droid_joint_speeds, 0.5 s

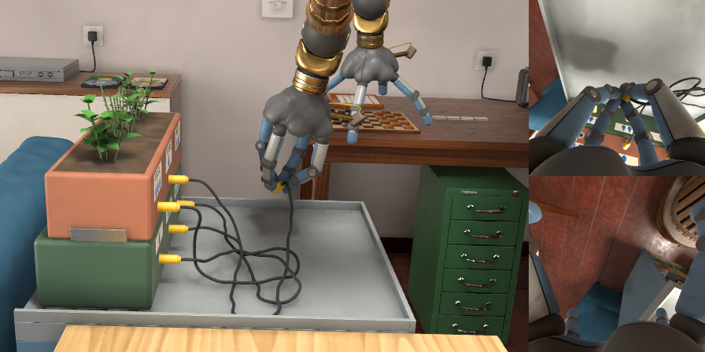R joints 61 101 -116 132 79 -77 -4, 474 -336 156, -6 -22 -97, 24 94 -23, 195, tips 0 -136 159, 137 0 162, 0 138 162, -139 0 162. L joints 31 101 -121 117 68 -52 71, 633 82 121, 26 -7 -96, -88 38 -27, 8, tips 0 20 178, 7 3 177, -4 -7 176, -20 -1 178. Torso joints 359. Camera 495 1308 510, 13 -95 -30, -99 -14 3

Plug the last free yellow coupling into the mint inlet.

[-0.01, -0.02, -0.02, -0.01, -0.02, 0.01, 0.01, 0.00, 0.000, 0.000, 0.000, 0.000, 0.000, 0.000, 0.000, 0.000, 0.000, 0.000, 0.000, 0.000, -0.08, -0.25, 0.10, -0.06, -0.59, -0.42, 1.21, 1.00, 0.000, 0.000, 0.000, 0.000, 0.000, 0.000, 0.000, 0.000, 0.000, 0.000, 0.000, 0.000, 0.010]
